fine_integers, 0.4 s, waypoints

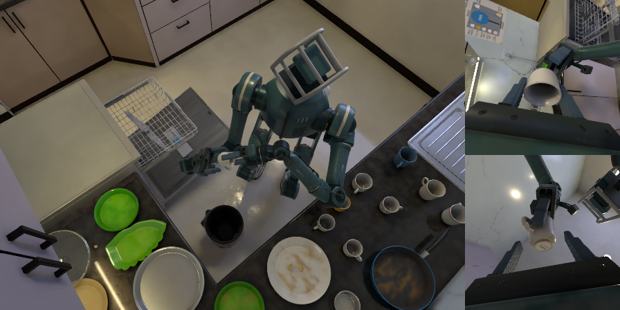R 421 -174 1086, -14 74 66, -99 -17 -2, 82. L 419 -144 1099, 44 -84 -31, -21 24 -95, 60. Base. Camera 851 72 2158, -39 -18 -90, -41 91 0
42092,-17375,108590,-7520,6022,16140,8234,41850,-14364,109870,-6408,22821,-16803,5998,0,0,0

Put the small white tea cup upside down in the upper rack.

41750,-15645,110196,-7425,6040,16183,8234,41852,-14384,109859,-6405,22815,-16811,5004,-14,-4,0
